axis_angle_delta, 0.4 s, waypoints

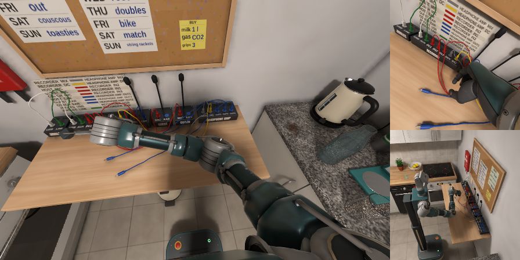R 498 272 1041, 2 24 -97, 99 13 5, 7, tips 14 31 124, 15 63 125, 6 43 74, -9 40 66, -21 39 59. Base. Head -7 52. Camera 129 -9 1527, 61 -7 -79, -12 -99 0

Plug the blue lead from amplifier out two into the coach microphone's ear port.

position: -1.4 5.5 -4.7; rotation: -0.45 0.26 0.85 8.4; gripper: 0.7; thumb: 0.0 0.0 0.0; index: -0.1 -0.1 0.0; middle: 0.0 0.0 -0.1; ring: 0.0 0.0 0.0; little: 0.0 0.0 0.0
base: 0.0 0.0 0.0
